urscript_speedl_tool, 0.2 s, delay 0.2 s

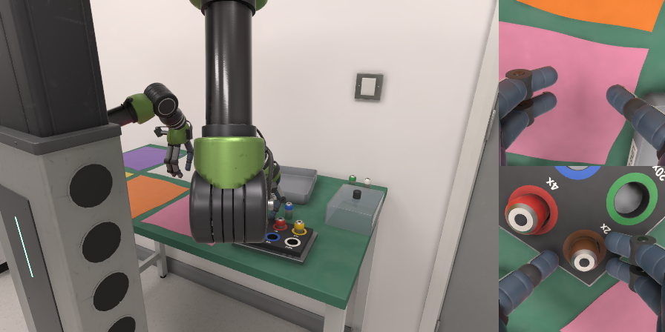R 35 422 758, 0 100 0, -94 0 -34, 37, tips 0 -28 145, 12 27 147, -12 27 146. L -209 358 937, 0 100 0, 41 0 91, 39, tips 0 29 145, 12 -27 146, -12 -28 146. Base. Camera 469, 0 35 94, 100 0 0

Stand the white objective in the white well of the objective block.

speedl(in_tool([-0.021, -0.071, -0.116, 0.00, 0.00, 0.04]), a=5) # right
rq_move(179) # right
set_thumb([0.000, 0.000, 0.000]) # right
set_index([0.000, 0.000, 0.000]) # right
set_middle([0.000, 0.000, 0.000]) # right
speedl(in_tool([0.000, 0.000, 0.000, 0.00, 0.00, 0.00]), a=5) # left
rq_move(175) # left
set_thumb([0.000, 0.000, 0.000]) # left
set_index([0.000, 0.000, 0.000]) # left
set_middle([0.000, 0.000, 0.000]) # left
set_base([0.000, 0.000, 0.00])
